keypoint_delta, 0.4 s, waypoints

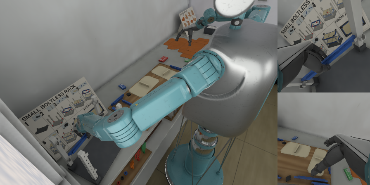R 288 481 1088, -33 92 -23, -61 -2 79, 96, tips 15 -12 123, 21 106 124, 4 106 125. L -339 724 502, 4 100 1, 89 -3 -45, 27, tips 15 -26 124, 21 -68 126, 4 -68 126. Base. Camera 835, -4 65 76, 100 6 0

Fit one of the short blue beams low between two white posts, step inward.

Rt500500500 L500476507501500497493500503t500501500i500499499m500500499 B500500500
